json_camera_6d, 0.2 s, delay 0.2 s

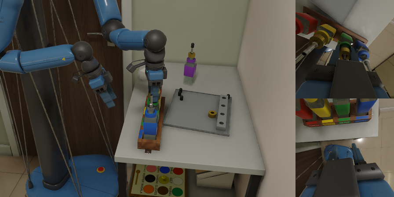R -141 7 1235, 41 77 49, -1 54 -84, 45. L 20 -9 1205, -3 84 54, 17 54 -83, 32. Base. Camera 807, 2 -84 -54
{"right": {"position": [-0.141, 0.007, 1.235], "rotation": [0.914, -0.338, -0.224, -0.006, 0.541, -0.841], "gripper": 0.045}, "left": {"position": [0.020, -0.009, 1.205], "rotation": [0.985, -0.072, 0.158, 0.172, 0.536, -0.826], "gripper": 0.032}, "base": [0.000, 0.000, 0.000]}

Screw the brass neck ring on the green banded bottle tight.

{"right": {"position": [-0.141, 0.007, 1.235], "rotation": [0.914, -0.338, -0.224, -0.006, 0.541, -0.841], "gripper": 0.045}, "left": {"position": [0.021, -0.009, 1.206], "rotation": [0.772, 0.358, -0.525, -0.635, 0.406, -0.657], "gripper": 0.021}, "base": [0.000, 0.000, 0.000]}
